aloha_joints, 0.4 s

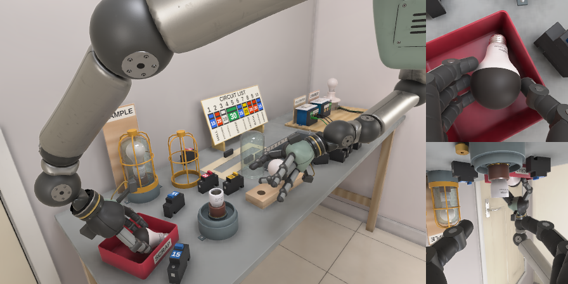R joints 0 29 -74 113 23 -18 -81, 346 116 149, 61 71 -34, -76 65 -1, 57, tips 0 -38 145, 23 100 131, 0 36 146, -23 99 132. L joints 71 43 -123 44 -49 52 84, 506 404 53, -16 -51 -84, -95 30 0, 55, tips 0 36 145, 23 -30 146, 0 -37 147, -23 -32 147. Torso joints 911. Base. Camera 34 656 494, 61 -70 -38, -77 -63 -6
[1.232, 0.742, -2.141, 0.764, -0.851, 0.904, 1.470, 0.44, 0.000, 0.036, 0.145, 0.023, -0.030, 0.146, 0.000, -0.037, 0.147, -0.023, -0.032, 0.147, 0.000, 0.512, -1.294, 1.971, 0.403, -0.316, -1.415, 0.45, 0.000, -0.038, 0.145, 0.023, 0.100, 0.131, 0.000, 0.036, 0.146, -0.023, 0.099, 0.132, 0.911, 0.000, 0.000, 0.000]

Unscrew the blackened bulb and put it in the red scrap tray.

[1.217, 0.712, -2.197, 0.712, -0.783, 0.954, 1.507, 0.46, 0.000, 0.037, 0.145, 0.023, -0.031, 0.146, 0.000, -0.038, 0.147, -0.023, -0.033, 0.147, 0.000, 0.512, -1.294, 1.971, 0.404, -0.315, -1.416, 0.45, 0.000, -0.039, 0.145, 0.023, 0.103, 0.128, 0.000, 0.037, 0.146, -0.023, 0.103, 0.128, 0.911, 0.000, 0.000, 0.000]
